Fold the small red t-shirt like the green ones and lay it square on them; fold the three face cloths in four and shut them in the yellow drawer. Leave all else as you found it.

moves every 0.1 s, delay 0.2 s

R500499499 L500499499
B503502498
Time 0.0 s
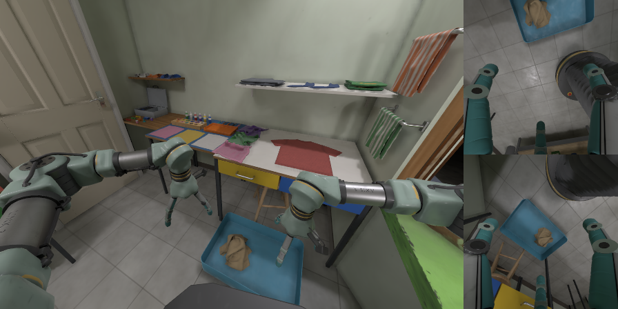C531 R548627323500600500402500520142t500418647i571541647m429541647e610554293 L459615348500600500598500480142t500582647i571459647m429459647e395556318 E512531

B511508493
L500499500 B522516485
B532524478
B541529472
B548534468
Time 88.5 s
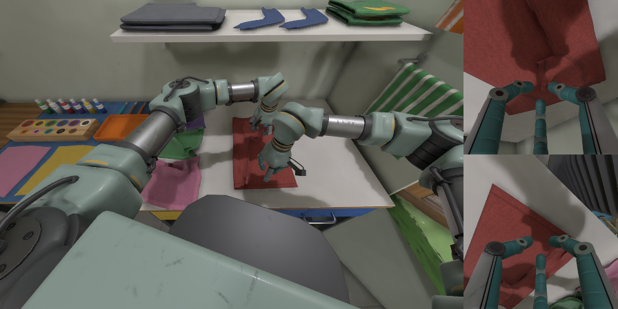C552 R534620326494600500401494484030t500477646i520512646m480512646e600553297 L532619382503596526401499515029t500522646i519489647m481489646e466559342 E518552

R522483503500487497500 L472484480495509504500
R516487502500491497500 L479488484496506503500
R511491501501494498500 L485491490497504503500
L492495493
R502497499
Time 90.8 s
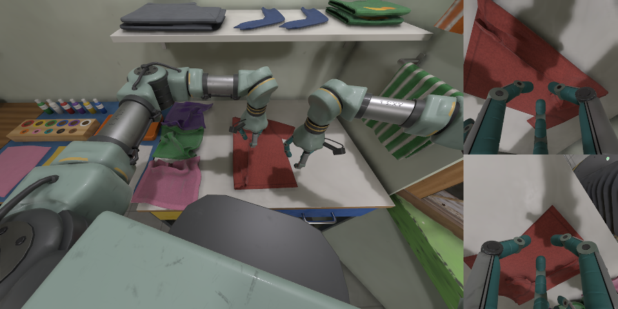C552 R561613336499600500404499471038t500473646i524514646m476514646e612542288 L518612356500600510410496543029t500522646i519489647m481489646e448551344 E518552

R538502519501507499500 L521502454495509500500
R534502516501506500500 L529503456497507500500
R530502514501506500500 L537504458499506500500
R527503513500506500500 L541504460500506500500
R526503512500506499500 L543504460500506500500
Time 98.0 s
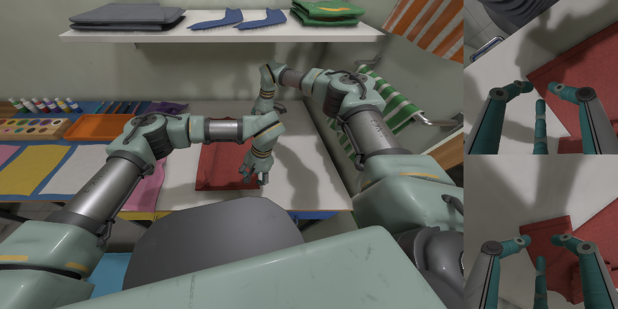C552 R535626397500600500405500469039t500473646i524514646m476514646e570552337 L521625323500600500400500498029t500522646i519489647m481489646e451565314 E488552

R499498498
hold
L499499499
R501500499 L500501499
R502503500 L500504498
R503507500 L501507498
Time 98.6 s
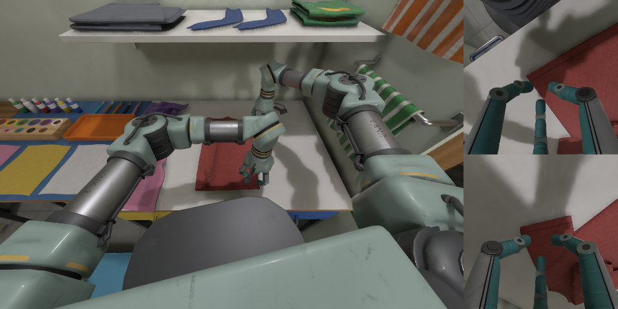C552 R535626397500600500405500470039t500473646i524514646m476514647e570553337 L521626323500600500400500498029t500522646i519489647m481489646e452565314 E488552

R503509501 L501509497
R504510501 L501510497
R504510501 L501510497
R504510501 L501510498
R502510500 L501511499
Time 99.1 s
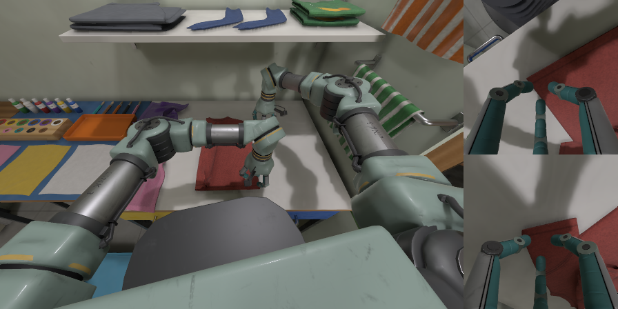C552 R537629398500600500405500470039t500473646i524514646m476514647e569555337 L522629323500600500400500498029t500522646i519489647m481489646e452568313 E488552

R501510499 L500510499
R500508498 L499508499
R500505498 L499506499
R499503498 L499504499
hold
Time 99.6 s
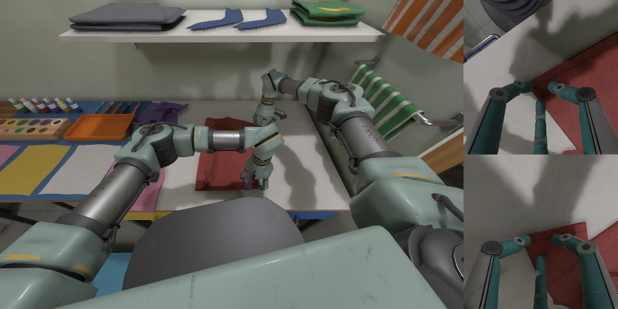C552 R538635399500600500405500470039t500473646i524514646m476514646e568558337 L522634322500600500400500498029t500522646i519489647m481489646e453571313 E488552

hold
Li501499500
Lt500501501
hold
Rt500503500i497498500m503498500 Lt500497500i497502500m503502500
Rt500504500i496498500m504498500 Lt500495500m504502500
Rt500504500
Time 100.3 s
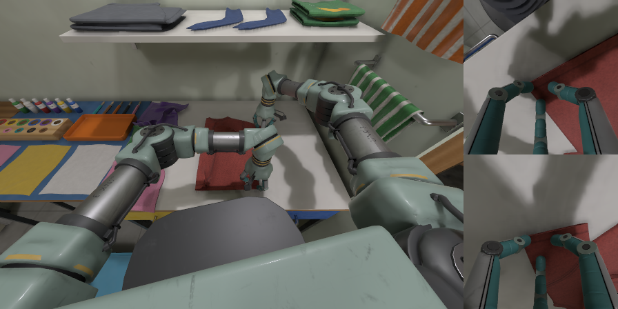C552 R538635399500600500405500470038t500473646i524513646m476513646e568559337 L522635323500600500400500498029t500522646i519489646m481489646e453572313 E488552

Rt500504500i496498500m504498500 Lt500496500i497502500m504502500
Rt500504500i496498500m504498500 Lt500496500i497502500m504502500
Rt500504500 Lt500496500i497502500m504503500
Rt500504500i496498500m504498500 Lt500496500i497502500m504503500
Rt500504500i496498500m504498500 Lt500496500i497502500m504503500
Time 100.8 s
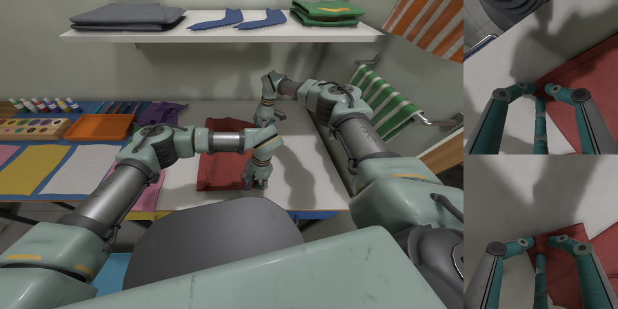C552 R538635399500600500405500470026t500479646i519511646m482511646e568559337 L522635323500600500400500498017t500516646i515492646m486491647e453572313 E488552

Rt500504500i496498500 Lt500496500i497502500m504502500
Rt500504500i496498500m504498500 Lt500496500i497502501m505502500
Rt500504500i496497500m504498500 Lt500496500i497502501m505502500
Rt500504500i496497500m504498500 Lt500495500i496502500m505503500
Rt500504500i496497500m504498500 Lt500495500i495502500m505503499
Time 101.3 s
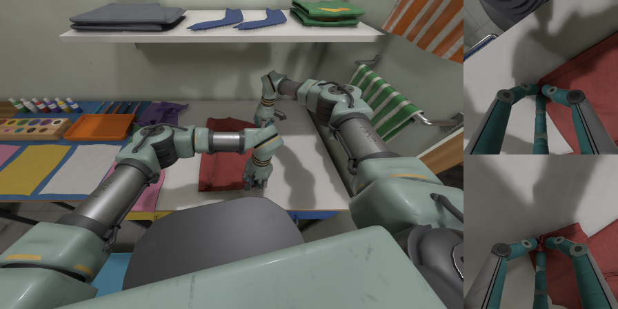C552 R538635399500600500405500470016t500485646i514509647m486508646e568559337 L522635323500600500400500498007t500511647i511494647m491494647e453572313 E488552

Rt500504500i495497500m504497500 Lt500494500i495503500m502501499
Rt500504500i495497500m504497500 Lt500499499i494503500
Rt500504500i495497499m504497500 Lt500496498i497502498m504503498
Rt500505500i494496499m505497499 Lt500488494i487507492m515509492
Rt500506500i494496499m506496499 Lt500480489i478512484m524514484
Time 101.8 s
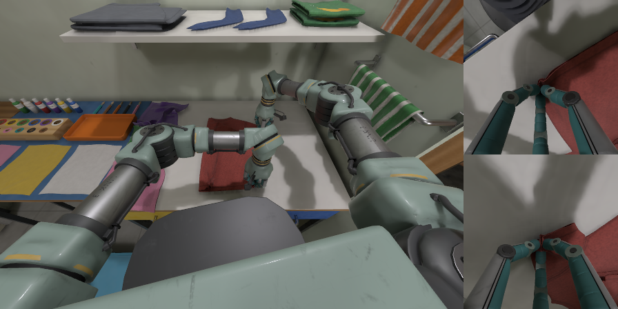C552 R538635399500600500405500470006t500490647i510506647m490506647e568559337 L522635323500600500400500498004t500509648i508495648m491494648e453572313 E488552

Rt500502499i497498499m503498499 Lt500475484i472516477m530517476
Rt500511494i486492492m514492492
Rt500520488i476486483m524486483 Lt500476485
Rt500525484i470482476m530482476
Rt500525485
hold
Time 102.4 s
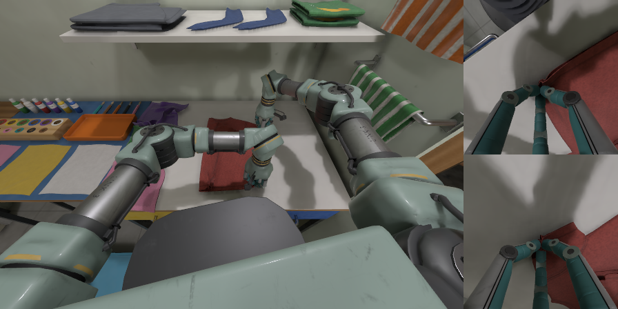C552 R538635399500600500405500470002t500492647i508505648m492505648e568559337 L522635323500600500400500498001t500507647i508495647m492494648e453572313 E488552

R499501497 L499501499
hold
L499501500
R499501497 L498501500
R498501496
L498501500m529518477
hold
R499501497 L498501500
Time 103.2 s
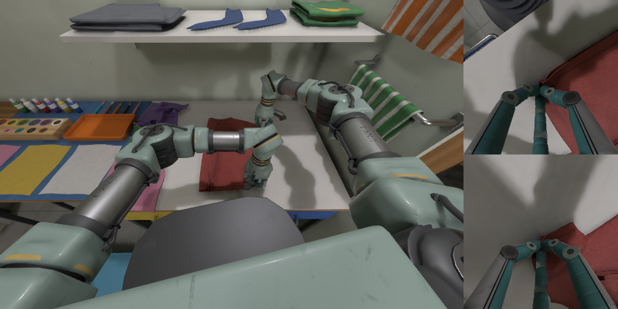C552 R538635399500600500405500470002t500492647i508505648m492505648e568559337 L522635323500600500400500498001t500507647i508495647m492494648e453572313 E488552

hold
L498501500
R499501497
L498501500
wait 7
R498499497 L498499500
R498496496 L498496500
R497491496 L498493500
R498487496 L498489499
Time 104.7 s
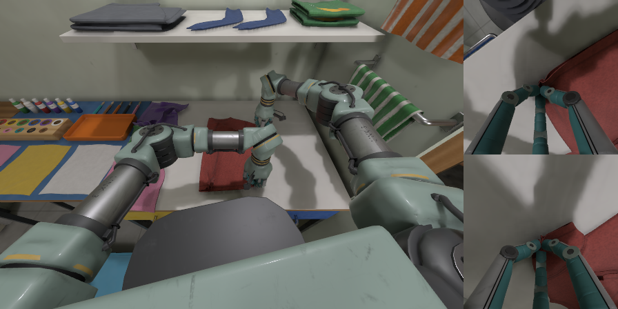C552 R537635398500600500405500470002t500492647i508505648m492505648e568559337 L522635323500600500400500498001t500507647i508495647m492494648e452572313 E488552

R497484496 L498487499
R498483496 L498486499
R497485496 L498488500
R497488497 L499490500
R498491497 L499492499
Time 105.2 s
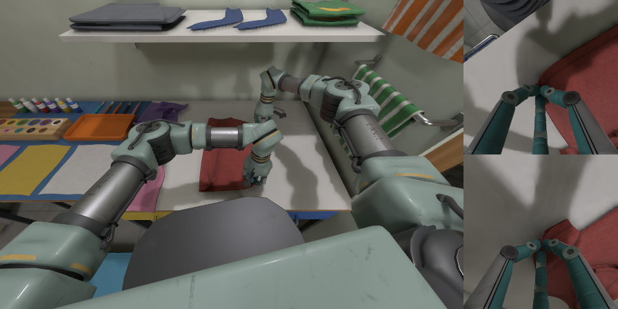C552 R536630397500600500405500470002t500492647i508505648m492506648e570556337 L521631323500600500400500498001t500507647i508495647m492495648e452569313 E488552

R498493498 L499494499
R499495497 L499496499
hold
hold
hold
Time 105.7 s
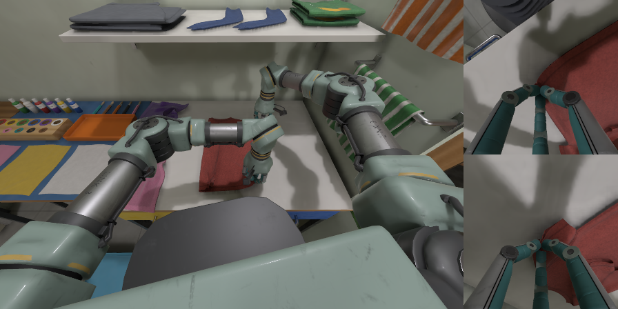C552 R536627397500600500405500470002t500492647i508506648m492506648e571553337 L521628324500600500400500498001t500507647i508495647m492495648e451567314 E488552

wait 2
R495496498501500500500 L498497498500500499500
R490492498502500500500 L497496498500500498500
R484488498504500500500 L495495499500499496500
R480486498505500500500 L493495499500500495500
R478485497505500500500 L492494499500500495500
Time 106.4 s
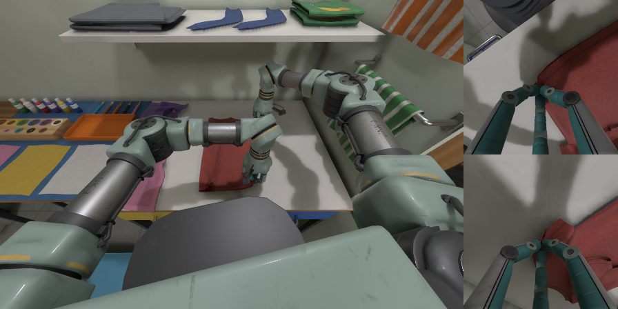C552 R533626396500600501405500470002t500492647i508505648m492506648e570553337 L520628323501600500400501498001t500507647i508495647m492495648e450567314 E488552

R477485497505500500500 L492494498500500495500
R477487497506501500500 L492495498500500495500
R476489497506501501500 L491495498501500494500
R476490497506501501500 L490495499501500494500
R475491496506502501500 L490495498500500493500
